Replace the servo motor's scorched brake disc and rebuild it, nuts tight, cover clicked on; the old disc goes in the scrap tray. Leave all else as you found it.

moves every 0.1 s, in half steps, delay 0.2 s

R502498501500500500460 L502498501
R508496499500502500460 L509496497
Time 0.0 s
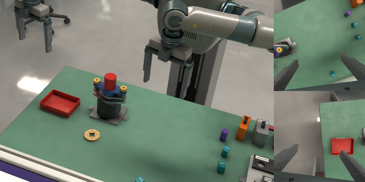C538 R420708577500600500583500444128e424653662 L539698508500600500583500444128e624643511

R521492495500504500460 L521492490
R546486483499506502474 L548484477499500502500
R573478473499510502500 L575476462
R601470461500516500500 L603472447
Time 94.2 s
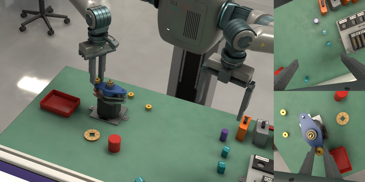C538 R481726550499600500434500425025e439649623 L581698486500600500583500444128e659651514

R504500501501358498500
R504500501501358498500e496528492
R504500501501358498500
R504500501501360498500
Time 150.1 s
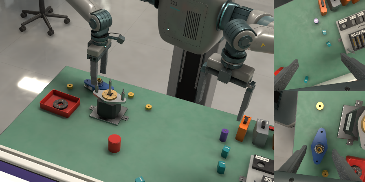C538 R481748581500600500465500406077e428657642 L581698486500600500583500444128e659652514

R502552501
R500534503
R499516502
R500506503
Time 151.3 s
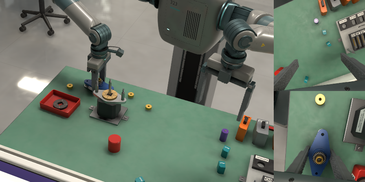C538 R481761581500600500465500406058e427663639 L581698486500600500583500444128e659652514

hold
R500492503
R500486503
R500470503
R502456501
R502444501
R502436501
R500440503
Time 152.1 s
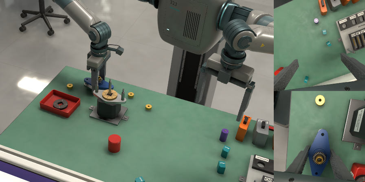C538 R481757581500600500465500406058e427660641 L581698486500600500583500444128e659651514

R500448503e505474506
R499464502e505478503
R502474501
hold
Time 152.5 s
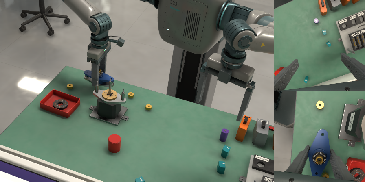C538 R481748581500600500465500406058e428655643 L581698486500600500583500444128e659651514

hold
R500494503
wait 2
R500486503
R502476501
R501456498499500502500
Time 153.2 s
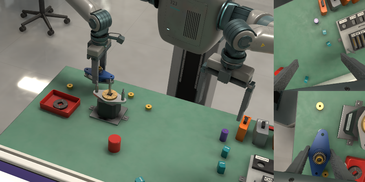C538 R481746581500600500465500406058e428654643 L581698486500600500583500444128e659651514

R505438493
R507418483
R513404470e524452487
R518400457e531448473
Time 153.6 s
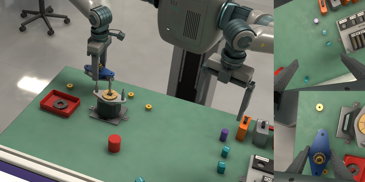C538 R481739580500600500465500406058e429650644 L581698486500600500583500444128e659651514

R524402444e537450460
R529412430e542456447
R531422421e549462437
R533434414e552472429
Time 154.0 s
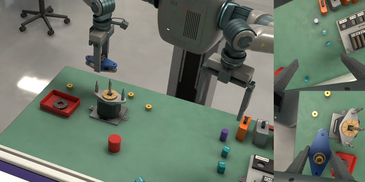C538 R485722572500600500465500406058e435641638 L581698486500600500583500444128e659651514

R535446412e554480426
R534464416e551490426
R528480425e545500432
R523500443e533508445
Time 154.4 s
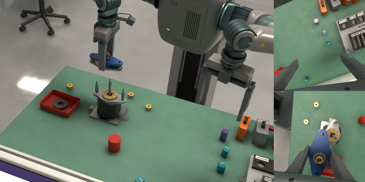C538 R490712556500600500465500406058e444636625 L581698485500600500583500444128e659652514

R516514460e521514459
R508518481e510516475
R502514494e503514485
R499506502e500510493
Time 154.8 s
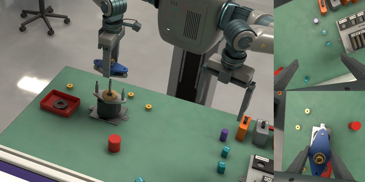C538 R494713546500600500465500406058e449638617 L581698485500600500583500444128e659651514

Re501504496
hold
hold
hold
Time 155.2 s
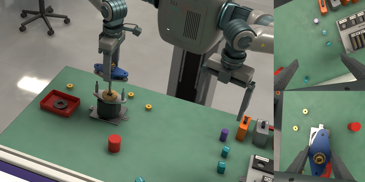C538 R494715545499600500465500406058e449639617 L581698485500600500583500444128e659651514

R500496503
R500500503
R499504504
R499506504
R499506504
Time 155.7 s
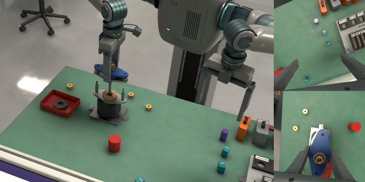C538 R494716545499600500465500406058e449639617 L581698485500600500583500444128e659651514

R500506503
R500506503
R500506503
R499508504
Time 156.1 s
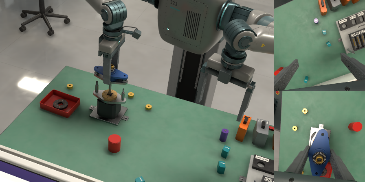C538 R494719545500600500465500406058e448640616 L581698485500600500583500444128e659651514

R499508504
R499508504
R500508503
R500508503
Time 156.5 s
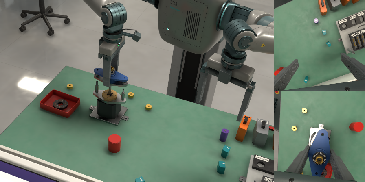C538 R494721545499600500465500406058e448642616 L581698485500600500583500444128e659651514

R500508503
R499506504
R499506504
R498506503
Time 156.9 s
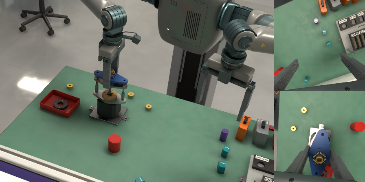C538 R494724545500600500465500406058e448643616 L581698485500600500583500444128e659651514

R499508502
R500508503
R500508503
R500506503
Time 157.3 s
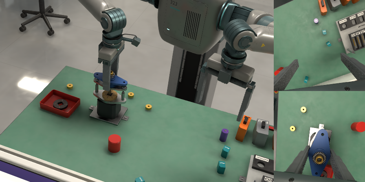C538 R494726545500600500465500406058e447644615 L581698485500600500583500444128e659651514

R499506504
R499506504e501506496
R500508503e501506496
R500508503e502506494
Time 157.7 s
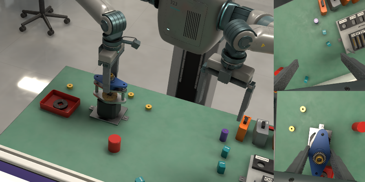C538 R494728545499600500465500406058e447645615 L581698485500600500583500444128e659651514

R500508503e502508494
R499506504e501508496
R499506504e502508494
R500506503e501506496
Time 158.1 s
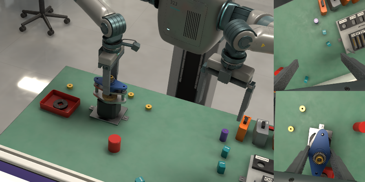C538 R494731545500600500465500406058e447646614 L581698485500600500583500444128e659651514

R500508503
R500508503
R500508503
R500506503
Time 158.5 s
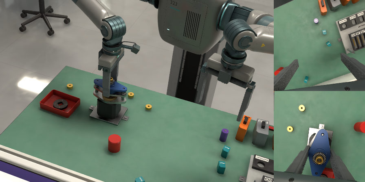C538 R494733545499600500465500406058e447647614 L581698485500600500583500444128e659651514

R499506504
R499504504
R499504504
hold
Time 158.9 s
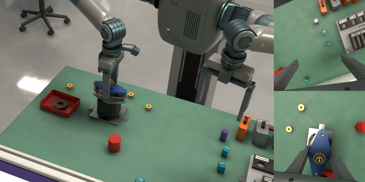C538 R494736545500600500465500406058e447649613 L581698485500600500583500444128e659651514

hold
R500494503
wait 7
R500494503500500500518
R500498503
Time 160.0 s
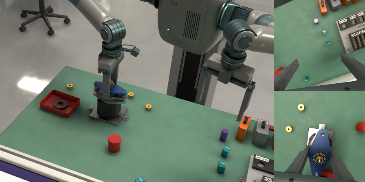C538 R494736545500600500465500406058e446649613 L581698485500600500583500444128e659651514

hold
R498498503
R498484503
R498460503
